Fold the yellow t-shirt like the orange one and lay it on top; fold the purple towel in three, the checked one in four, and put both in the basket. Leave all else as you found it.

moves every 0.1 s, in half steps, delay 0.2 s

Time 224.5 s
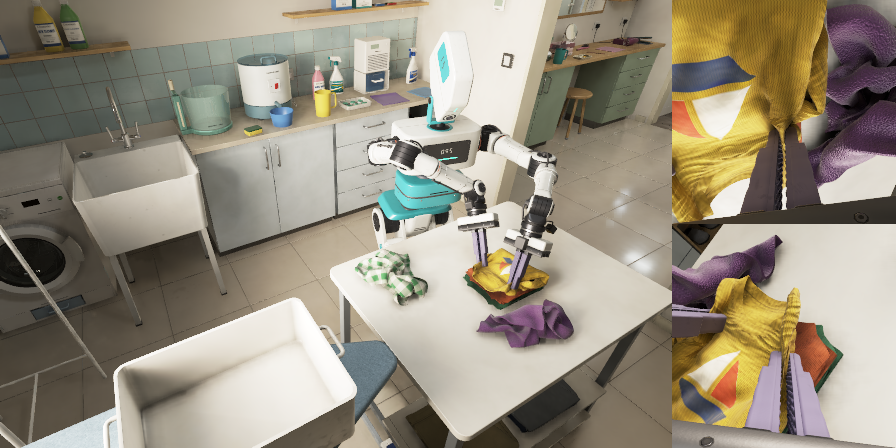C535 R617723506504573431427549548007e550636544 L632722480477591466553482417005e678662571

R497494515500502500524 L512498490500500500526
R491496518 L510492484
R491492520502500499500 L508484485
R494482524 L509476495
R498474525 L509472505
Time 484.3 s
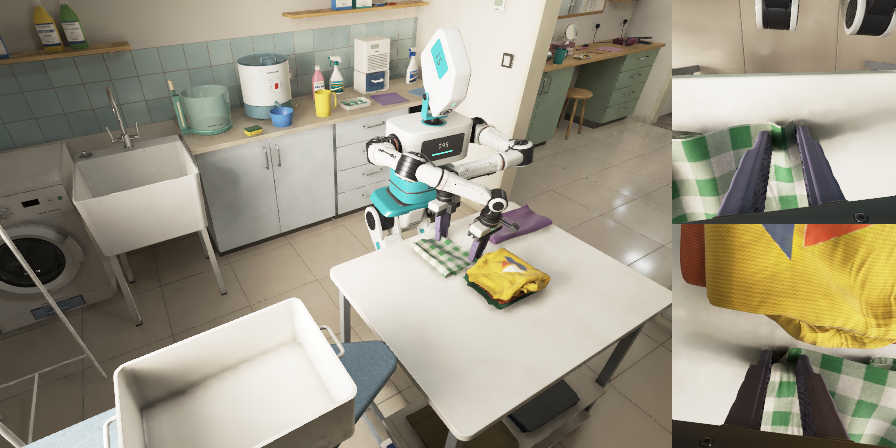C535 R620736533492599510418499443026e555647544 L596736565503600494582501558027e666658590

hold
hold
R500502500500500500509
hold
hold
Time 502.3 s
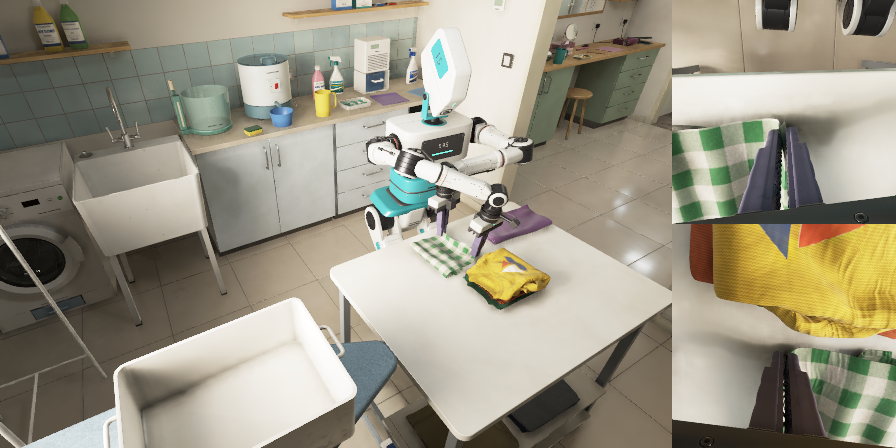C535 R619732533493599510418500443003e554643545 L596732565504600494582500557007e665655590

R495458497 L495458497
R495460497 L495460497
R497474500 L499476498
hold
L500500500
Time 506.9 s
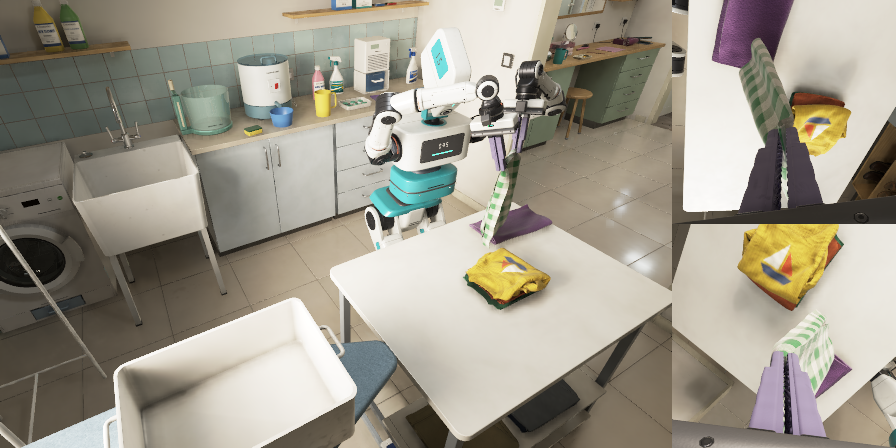C535 R629647539533594492426531559003e538605567 L653648569491593463576482438006e706626634

R535492517501520492500 L558494501495518488500e517502536
R537492519504520492500 L559494503495518488500e517506533
R542498522506518492500 L562496503497518487500e515512524
R550502523506516492500 L567500502498518488500
R553502526506516495500 L569504502501518489500e514514523
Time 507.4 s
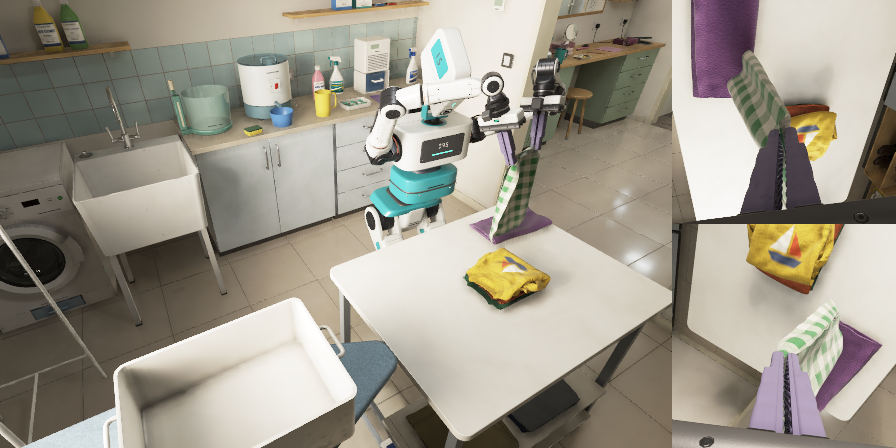C535 R638645544538592487440535572003e542602571 L669646569494592461562473426005e711629642

R554502528506518495500 L569504505501518489500e512504529
R554502528508518494500 L569502505500518487500e510504528
R554502528508518494500 L568502503500518487500
R556504526508518494500 L569502502500518487500
R550502523508516494500 L564502502498516488500
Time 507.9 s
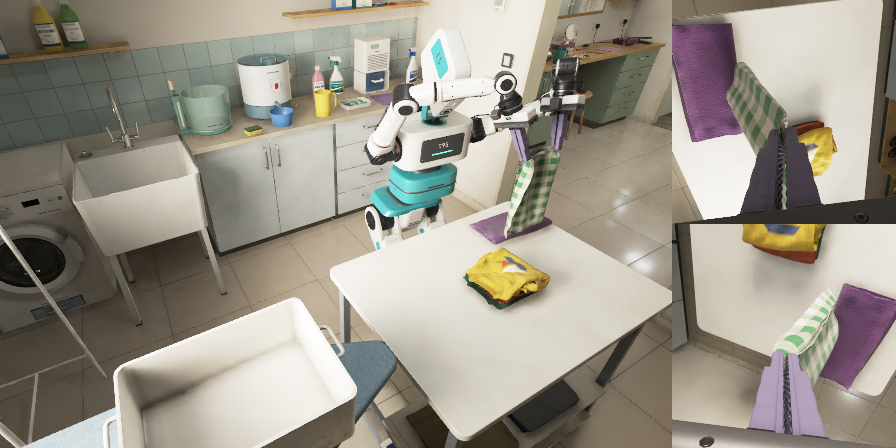C535 R653646551541590487455533583003e552601576 L688646570497592461545467417005e714631648

R530500514 L538502502499510493500
R509500505 L514500501
hold
hold
hold
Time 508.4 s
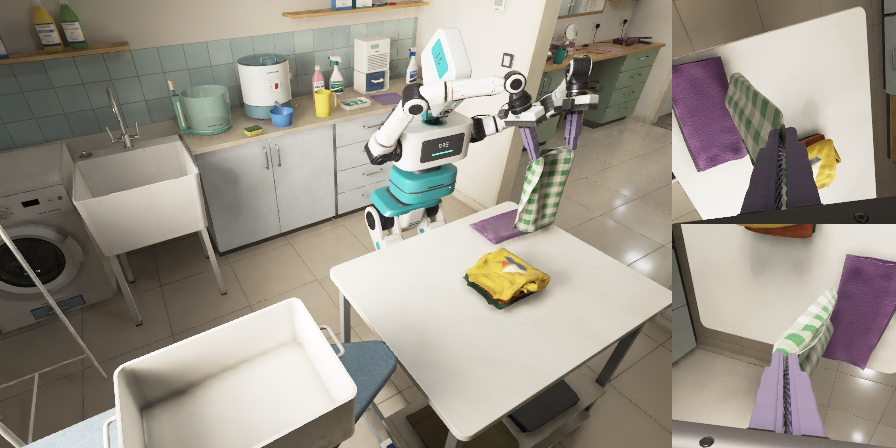C535 R662647555542590487463531588003e561602579 L699647570499592461535464414005e716634651

hold
hold
R500500500500502500500
hold
hold
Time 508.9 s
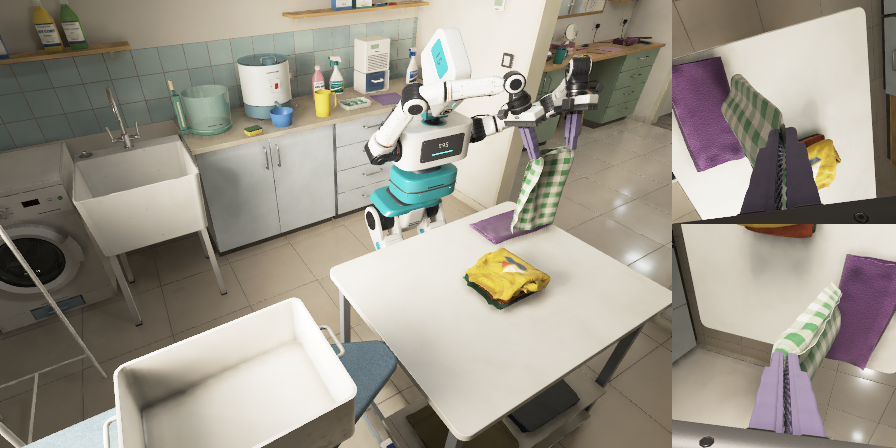C535 R662647555543589487463531588003e561602579 L699647571499592461535464414005e716634651

hold
hold
hold
hold
hold
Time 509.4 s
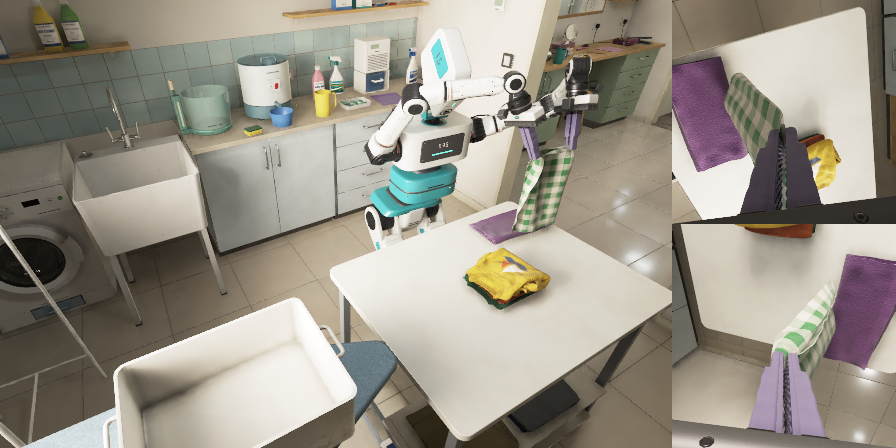C535 R662647555542589486464531588003e561602579 L699647571499592461536464414005e716634651

hold
hold
hold
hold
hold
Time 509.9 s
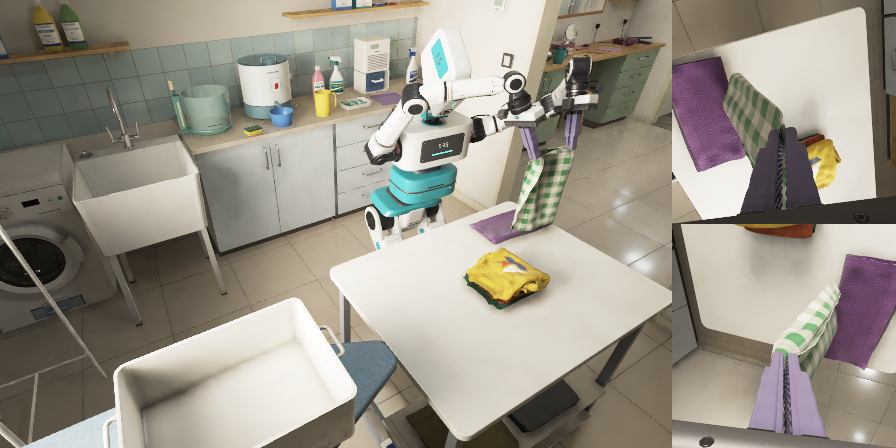C535 R662647555542589486464531588003e561602579 L699647571499592461536464414005e716634651

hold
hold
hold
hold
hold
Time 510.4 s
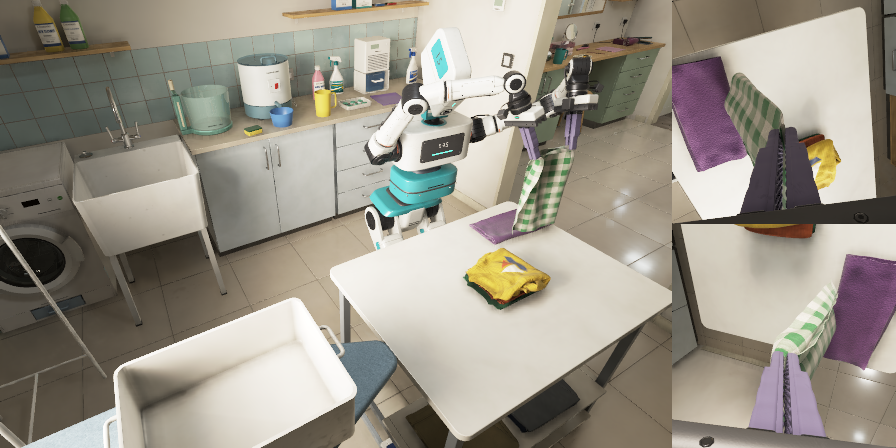C535 R662647555542589486464531588003e561602579 L699647571499592461536464414005e716634651

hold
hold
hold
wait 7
Re499506490
Re497512481
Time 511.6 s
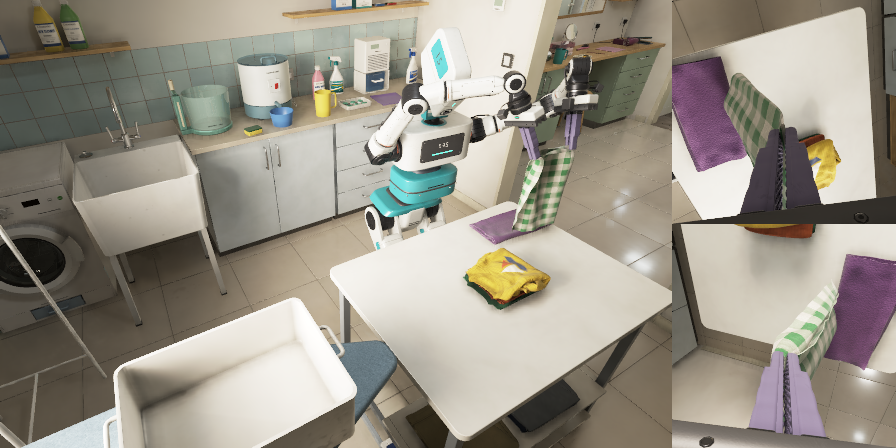C535 R662647555542589486464531588003e561602579 L699647571499592461536464414005e716634651

R493498511501500502500 L495500512503500500500e498494510
R484496531504500507500 L487498532507500502500e497486521
R480494545505502509500 L483494545510500502500e495482525
R480496548506502510500 L483494548511500501500e495480525
R479496546506502510500 L483496548511500501500e495482525
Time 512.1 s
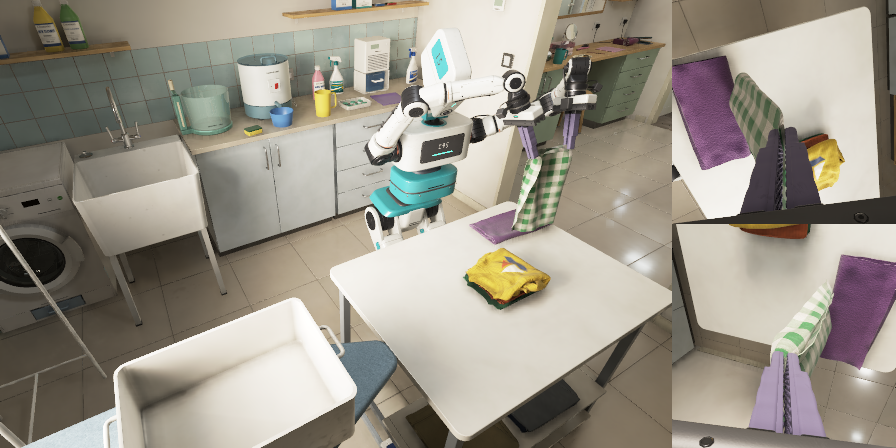C535 R660646558541591487463529588003e560603578 L697647573498593463536466413005e716633653

R479496546508502509500 L483496548511500501500e494482524
R477496548508502509500 L481496549513500503500e492482525
R479496546507500512500 L482496547513500503500e491480523
R479498546506500510500 L482500547513500503500e495488522
R480504548508502509500 L481506549513500503500e500498518
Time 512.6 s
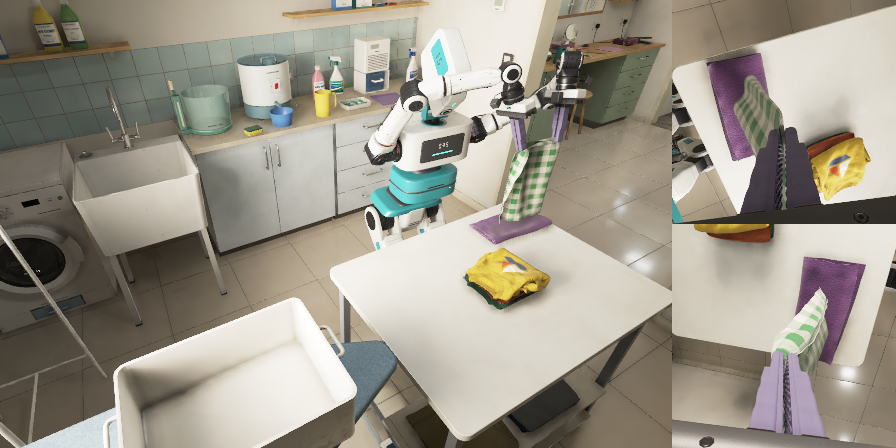C535 R655645570533594492463521590003e560600582 L693645585497596471537474411005e714628660

R477510548508502509500 L479508549513500503500e501502520
R477512548508500509500 L479510549511500504500e498498523
R479510549508500509500 L480510548511500504500e496494529
R479510549508500509500 L480510551511500501500e493492532
R479510546506500510500 L480510551511500501500e491492533
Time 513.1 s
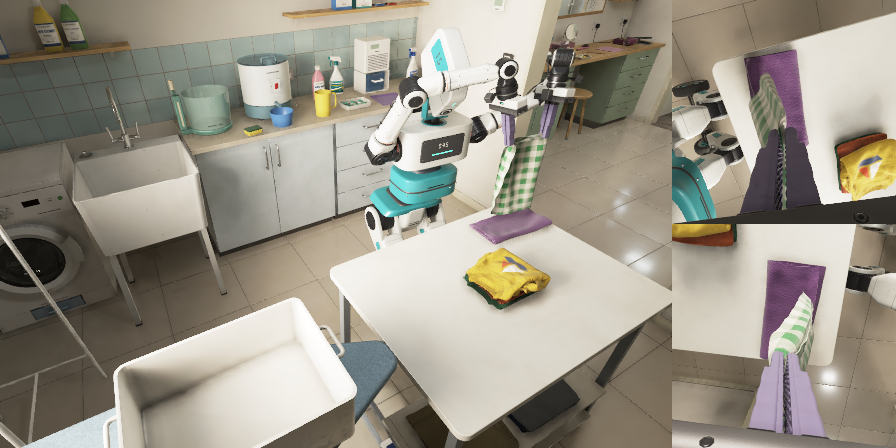C535 R649647584524597498462511592003e559598585 L687647600495598482538486408005e714626666

R477510548506500510500 L480510548511500504500e491492533
R484506537506500508500 L485508536508500504500e494494524
R493504516 L493504516
L500500503503500500500
hold
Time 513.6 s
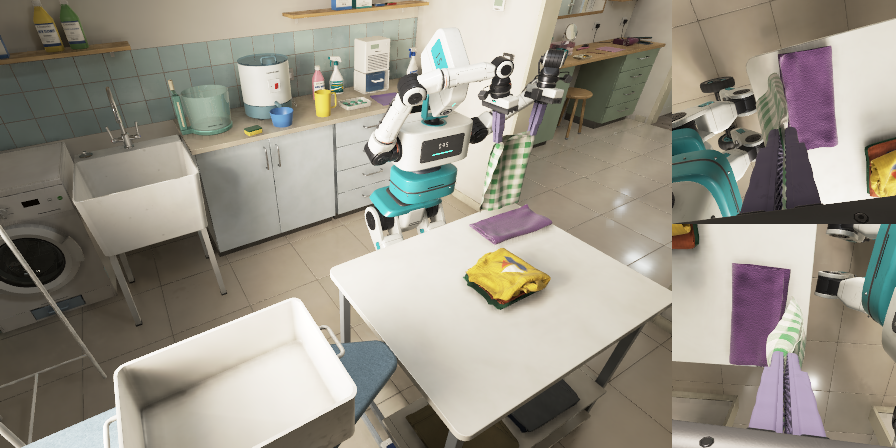C535 R644649596516599504462503592003e559597588 L682649612493599491538494408005e712625675

L500500500
L500500500
hold
hold
hold
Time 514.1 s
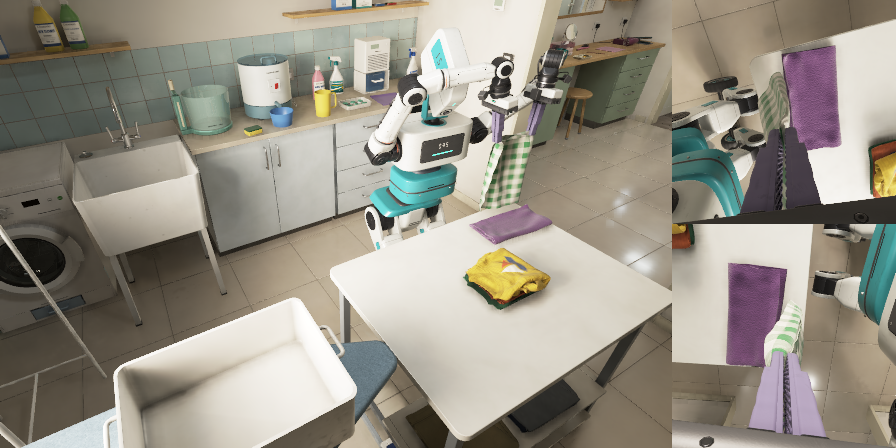C535 R644649597516599505462502592003e559597588 L681649612492599492538495408005e712625675

hold
hold
hold
hold
hold
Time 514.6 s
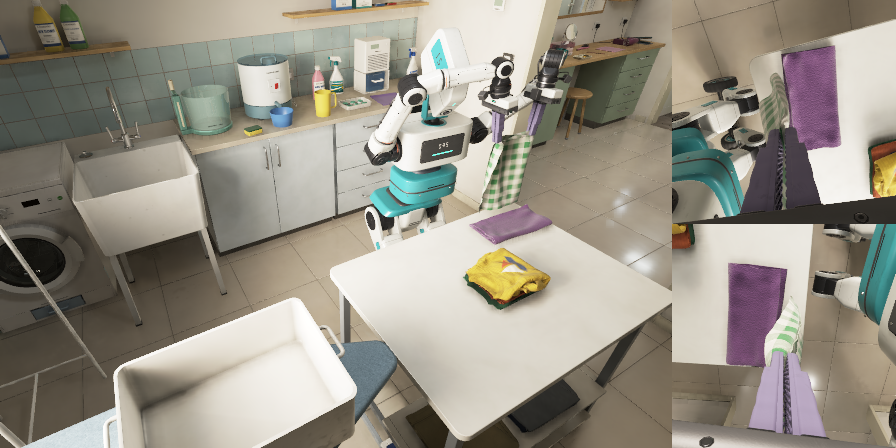C535 R644649597516599505462502592003e559597588 L681649612492599492538495408005e712624675

hold
hold
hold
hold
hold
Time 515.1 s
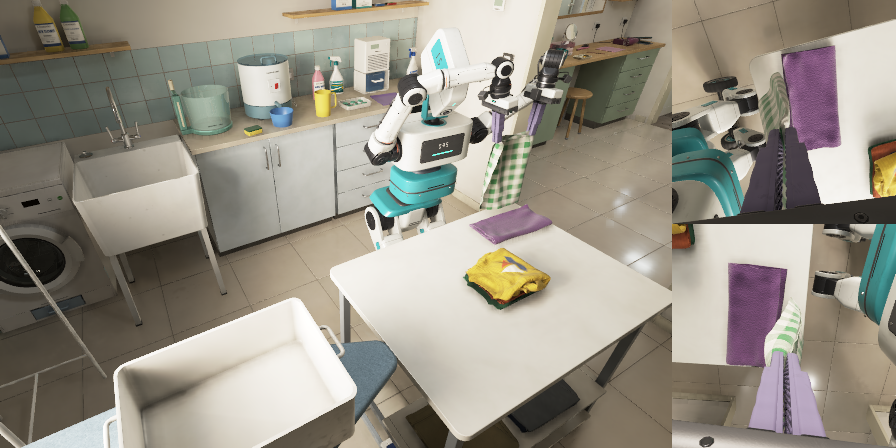C535 R644649597516599505462502592003e559597588 L681649612492599492538495408005e712624675

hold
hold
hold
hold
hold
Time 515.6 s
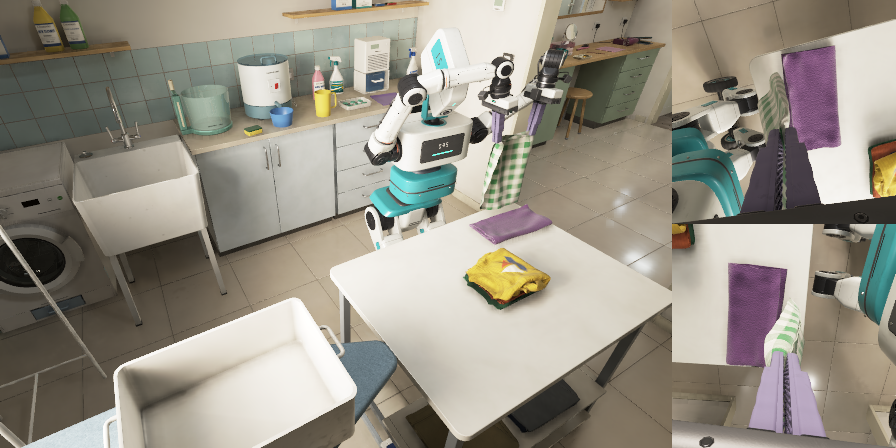C535 R644649597516599505462502592003e559597588 L681649612492599492538495408005e712624675

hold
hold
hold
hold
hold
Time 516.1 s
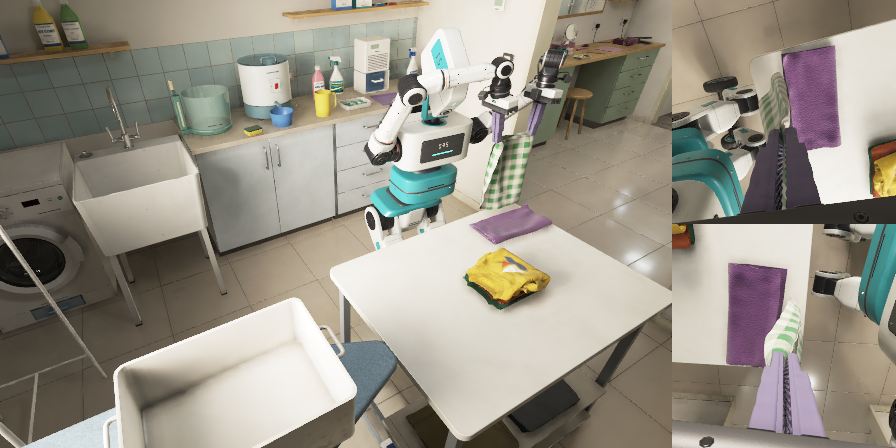C535 R644649597516599505462502592003e559597588 L681649612492599492538495408005e712625675

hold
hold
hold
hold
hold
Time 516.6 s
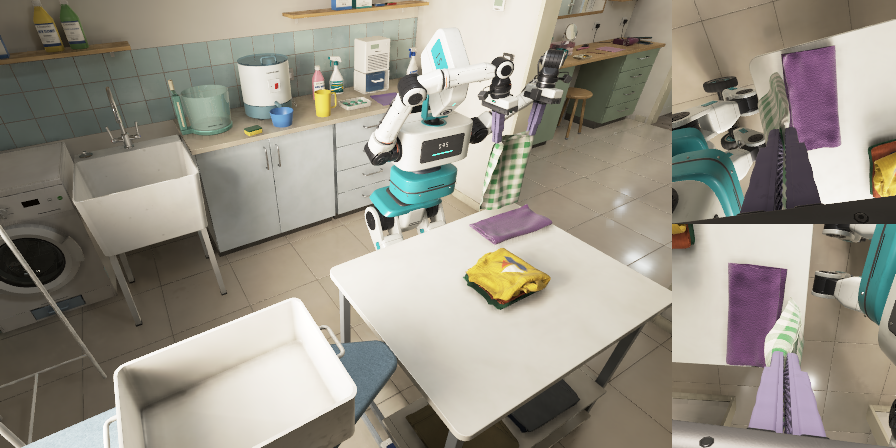C535 R644649597516599505462502592003e559597588 L681649612492599492538495408005e712625675

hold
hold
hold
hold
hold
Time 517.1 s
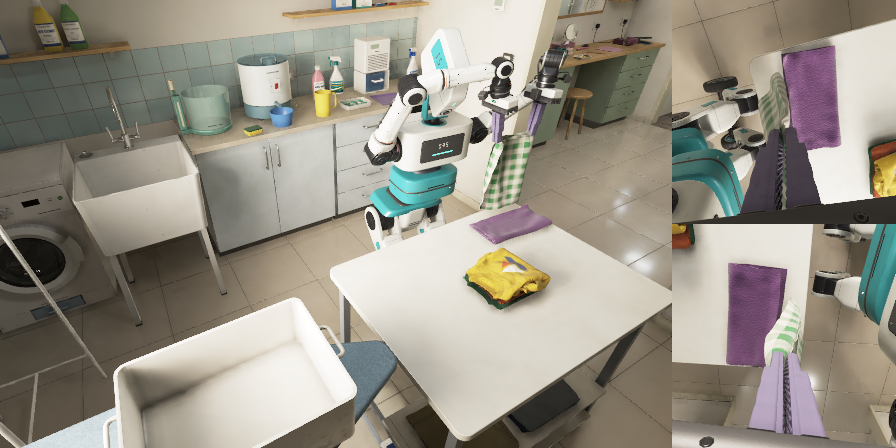C535 R644649597516599505462502592003e559597588 L681649612492599492538495408005e712625675

R500514497 L502514496
R502526493501500502500 L503528495503500500500
R502532490 L504532492
R502532490501500502500 L504532492503500500500
R506528485501500502500 L506528485
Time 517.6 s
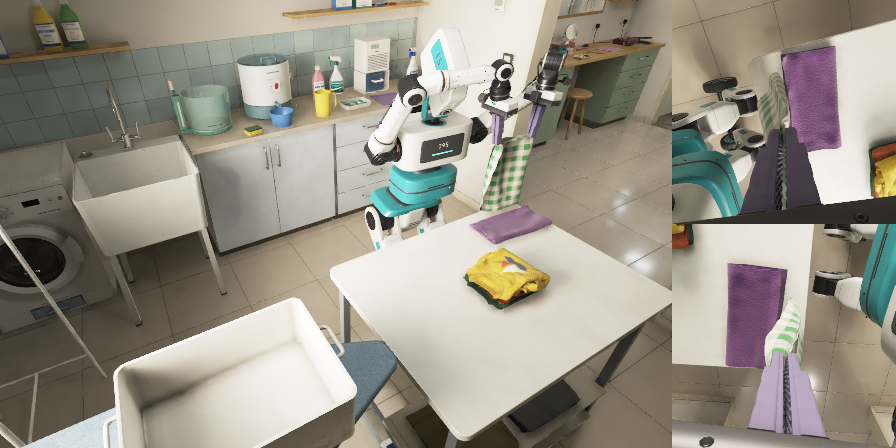C535 R644652596515599505462501592003e559598587 L682652612492599492538496408005e713626675

R509526477503500500500 L511526475501500502500
R511526470 L513524471
R511524470501500502500 L513524471501500502500
R511522473 L513524471e500498487
R511524473501500502500 L514526473503500500500e500496487
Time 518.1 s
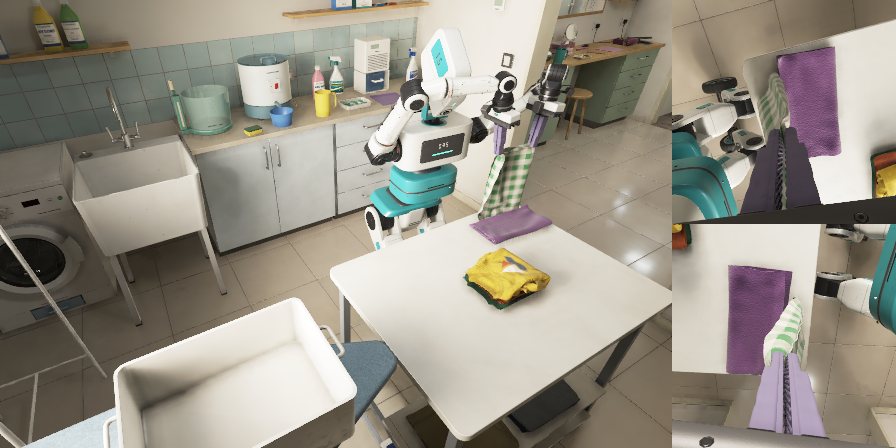C535 R645659592515599507462499592003e561600583 L683659607491599494538498408005e714628672

R511528470 L513526471
R512530467 L513528468
R513530468 L514530467
R513530468 L514530470
R513530468 L514530470
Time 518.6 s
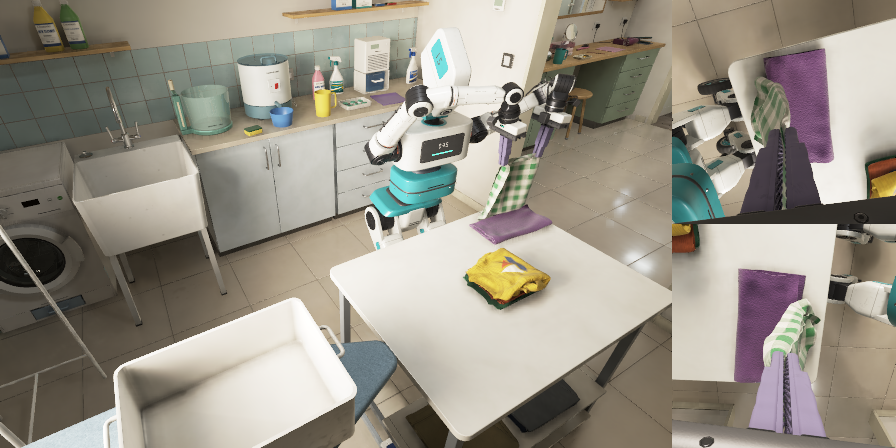C535 R649667583514599508461498592003e565604578 L687667598491599495538499408005e715628668

R513530466 L513530468
R513530466 L514530467
R513530468 L514530467
R513532468 L514532470499500498500
R512532467497502500500 L513534468e500502487
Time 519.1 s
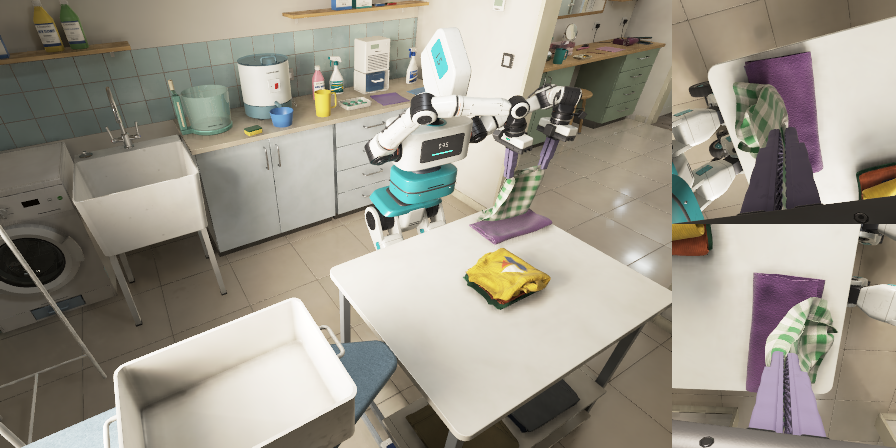C535 R653675574514599508461498592003e568609574 L690675590491599495538499408005e715630662

R513534466 L514534467496500498500e500502487
R513534466497500500500 L514534467e502506483
R514536467497500497500 L516536469e502506480
R514534467497500497500 L516534469499500498500
R513534466497500500500 L514534467
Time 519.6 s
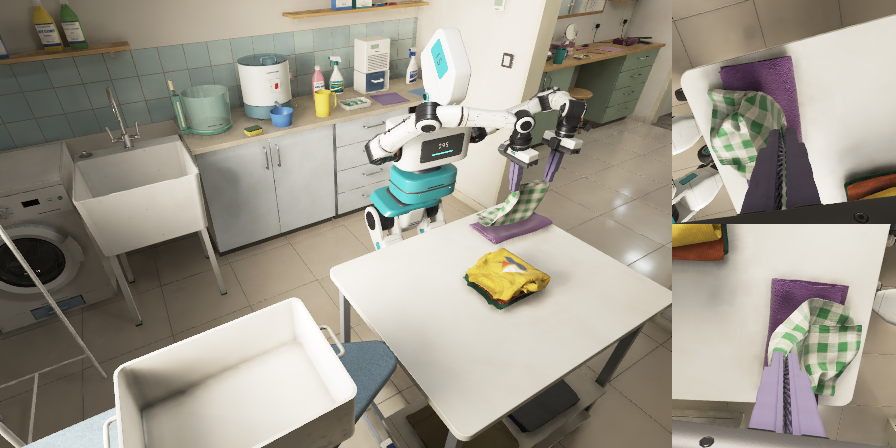C535 R656684565514599507462499592003e572615570 L694685581491599493538497408005e716631658

R511532470497500500500 L514532470497500497500
R507520481 L509520482
L502506493
L500500500500500500500
hold
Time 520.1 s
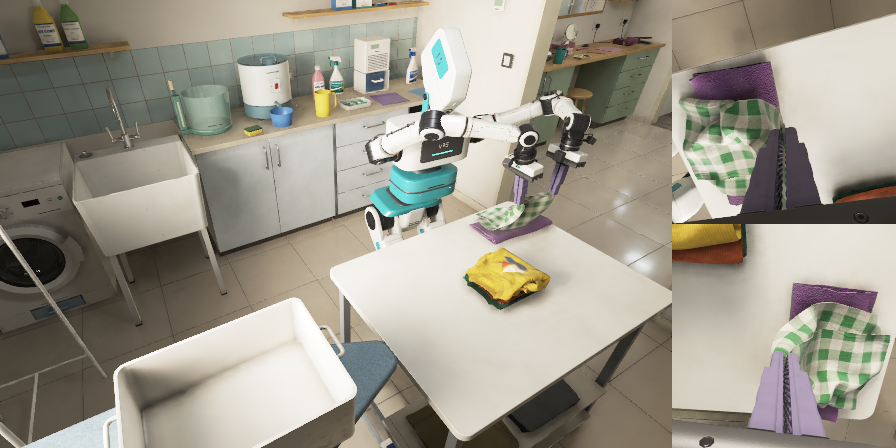C535 R660693557515599505462501592003e575620567 L697693573493599492538495408005e716633652

hold
hold
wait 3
R497500500 L499500498 B501500501
R494500499 L497500500 B502500504
R491500502500502500500 L494500499500502500500 B503500507
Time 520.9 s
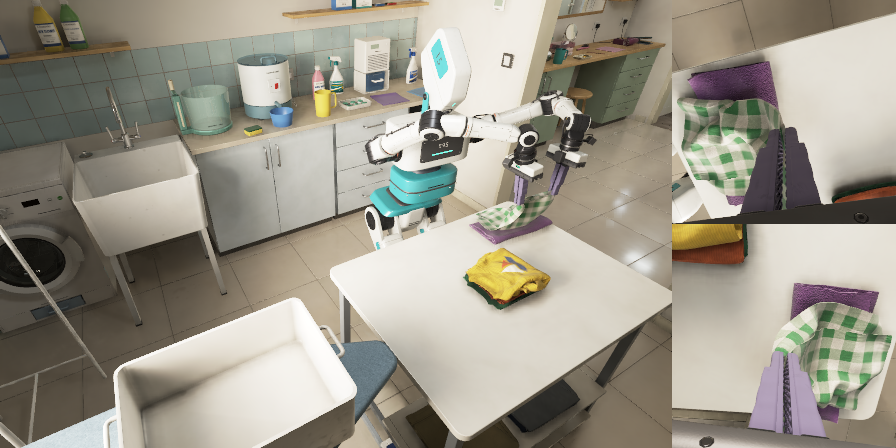C535 R660692557516599505462502592003e575620567 L697693573492599492538495408005e716633652

R490500503 L491500502 B504500511
R484500503500504500500 L488500502500504500500 B506500514
R481500503 L483500498 B508500516
R477500501501504502500 L481500495502504499500 B509500518
R472500500501506502500 L478500492502506499500 B509500520
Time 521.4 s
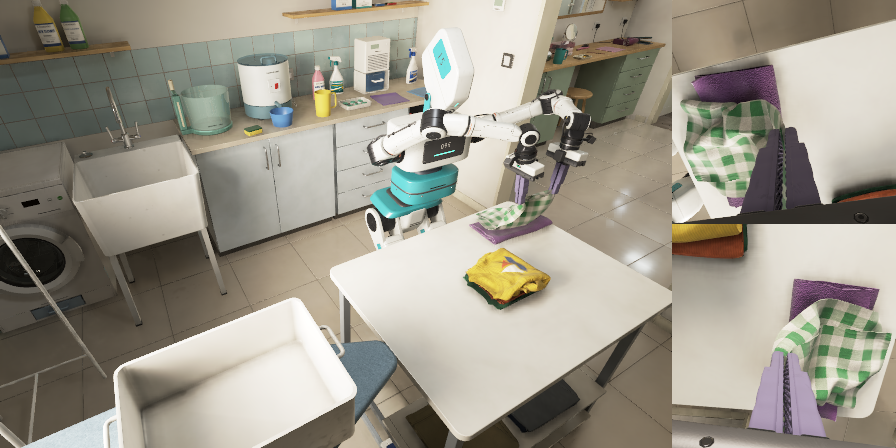C535 R661693559516599505460502592003e576618565 L699693575493599491540495408005e716633655

R469500500500508500500 L474500491501508502500 B509500522
R467500498498508501500 L471500490500508500500 B509501522
R466500497498508501500 L471500487500508500500 B510501522
R466500494500508500500 L473500486500508500500 B510500521
R465500493501508502500 L470500483501508502500e491488479 B509500520
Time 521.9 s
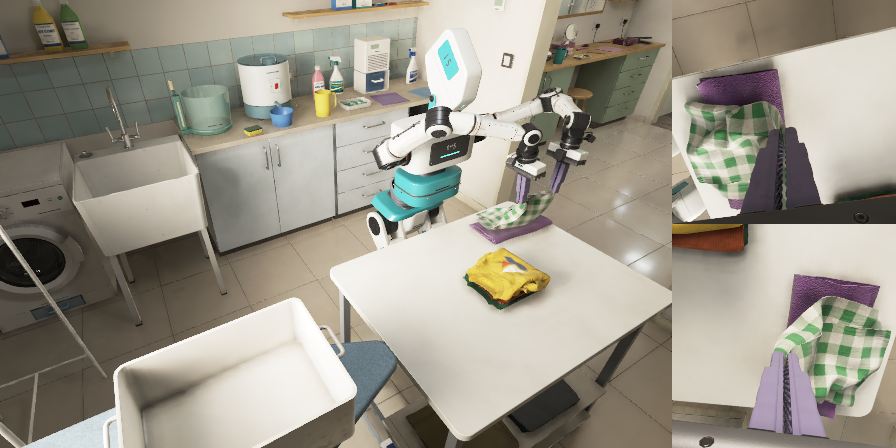C535 R663693560516599505459502591003e578614558 L700693577493599492541495409005e717631656

R465500493501508502500 L472500482500508500500 B508500518
R469500494500506500500 L476498484500508500500 B507500516
R474500493500506500500 L479500484500506500500 B505500513
R478500492501506502500 L482500484500506500500 B504500509
R482500491501506502500 L486500486500506500500 B503500506
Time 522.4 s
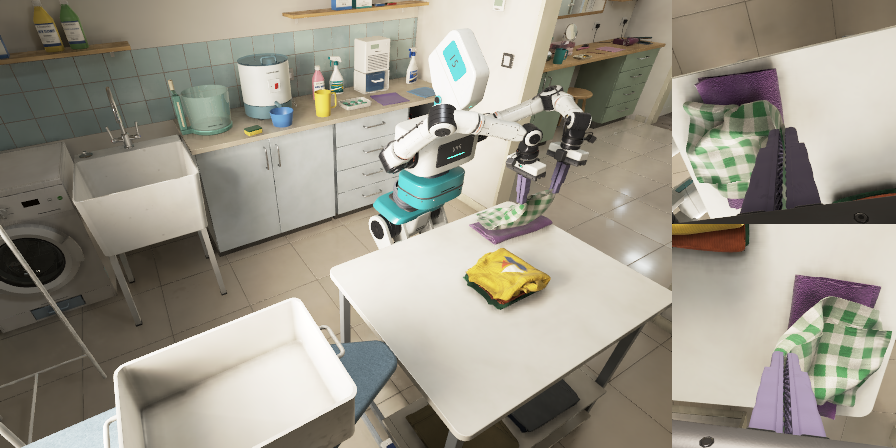C535 R662693559516599505459502591003e578610552 L700693576493599492541495409005e717629656

R486500493 L490500488
R489500493500502500500 L494500490500502500500
R492498494 L495498494500502500500
R496498495498502501500 L496500495
hold
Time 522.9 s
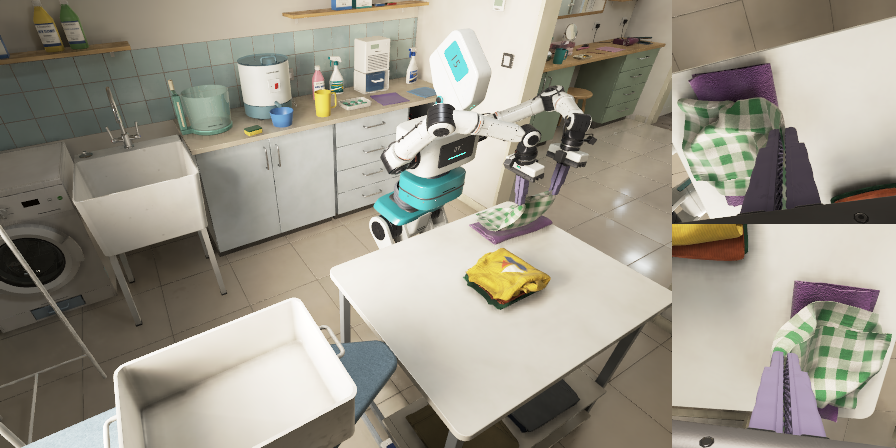C535 R660693557516599505461501592003e577609549 L698693573492599491539495408005e716628653

L502500499
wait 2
L500500500
hold
R500500497 L502500499
R504508486 L505508488
R509516474 L511516473
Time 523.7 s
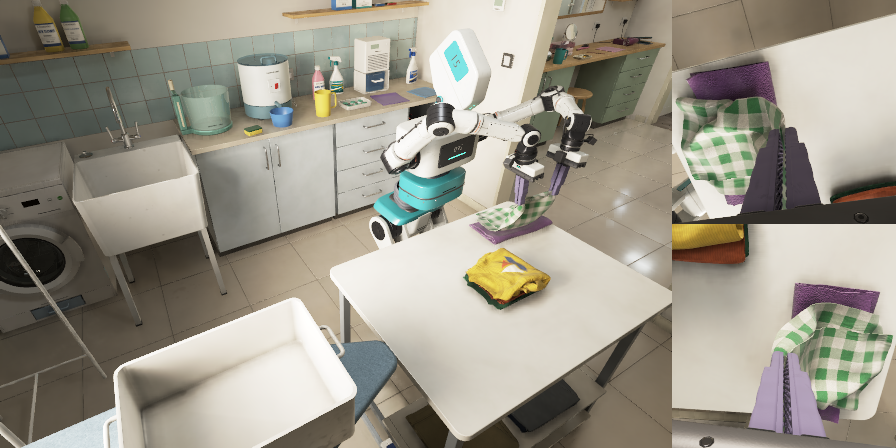C535 R660692557515599504462502592003e576609550 L698693573492599492539495408005e716628652

R513522466502500499500 L516520466
R513522463 L515520464
R513520463500500497500 L515518464
R513520466 L516518466
R510524468 L514524470502502499500
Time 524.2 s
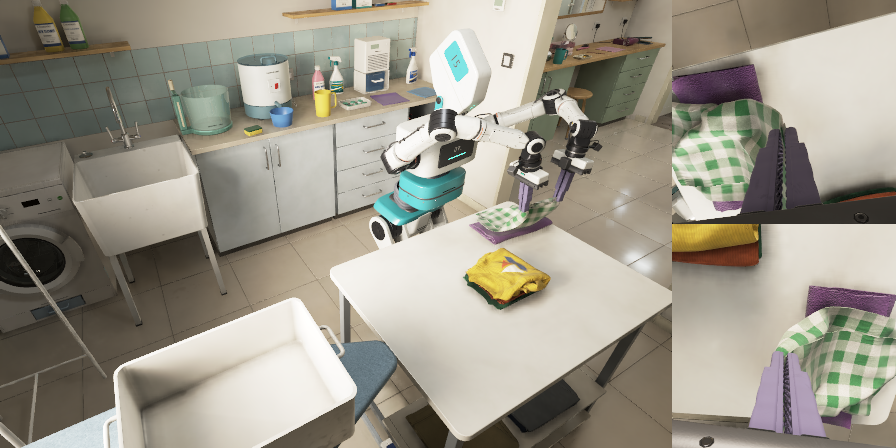C535 R663697550516599505462501592003e579613546 L700697566492599492539496408005e716630646

R510528471502500499500 L513530471
R511532473503500500500 L512530474503500500500
R511532473 L512530474
R509532474501500502500 L512532474
R509530474503500500500 L512532474500500500500
